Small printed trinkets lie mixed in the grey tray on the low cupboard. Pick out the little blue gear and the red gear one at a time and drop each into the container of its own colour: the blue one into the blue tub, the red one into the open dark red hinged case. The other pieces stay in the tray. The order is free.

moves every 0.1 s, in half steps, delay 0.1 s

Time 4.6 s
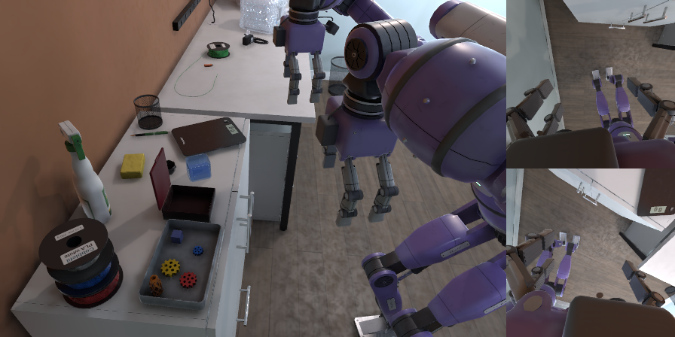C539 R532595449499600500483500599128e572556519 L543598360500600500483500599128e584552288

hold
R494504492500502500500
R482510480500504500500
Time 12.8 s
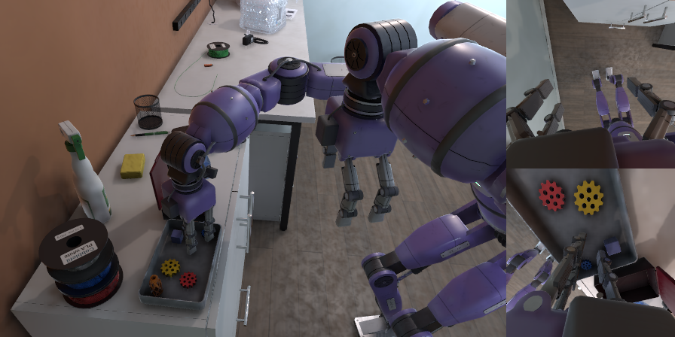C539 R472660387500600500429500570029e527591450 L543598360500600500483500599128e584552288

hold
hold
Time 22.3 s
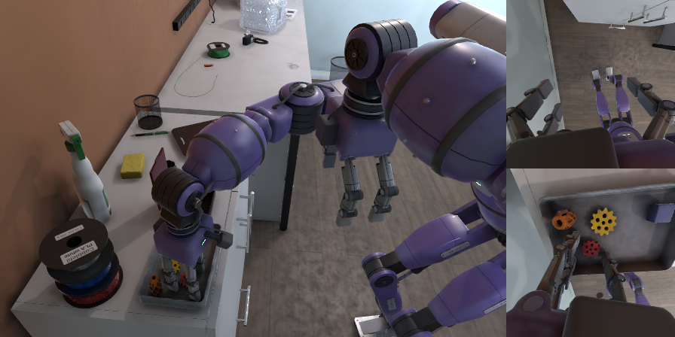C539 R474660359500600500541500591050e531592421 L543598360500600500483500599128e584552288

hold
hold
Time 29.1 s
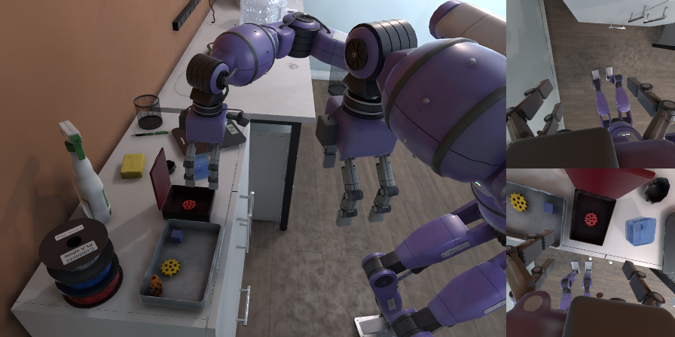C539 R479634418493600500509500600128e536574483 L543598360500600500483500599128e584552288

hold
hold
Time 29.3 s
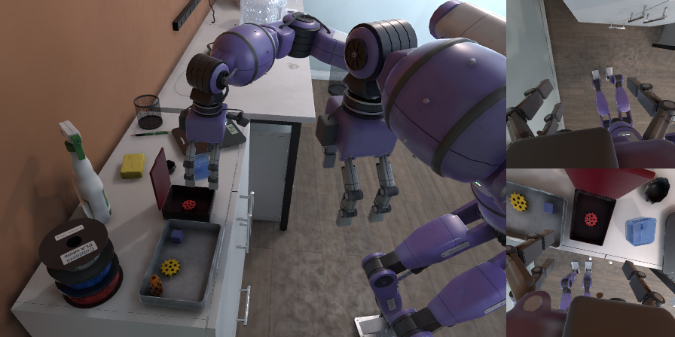C539 R479634418493600500509500600128e536574483 L543598360500600500483500599128e584552288

done
